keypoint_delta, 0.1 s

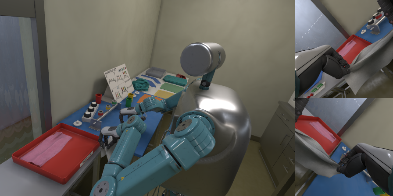R -45 576 839, -17 98 5, -94 -18 29, 0, tips 16 30 124, 21 45 124, 3 44 124. L -101 577 651, -16 99 5, 94 17 -29, 0, tips 15 -31 124, 21 -45 124, 3 -45 124. Base. Camera 724, 7 41 91, 98 -17 0

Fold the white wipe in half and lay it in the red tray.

R499500500501500500501500500t502531488i497481490m503492495 L499500499501500501501500501t504468487i496519489m503508495 B524545501
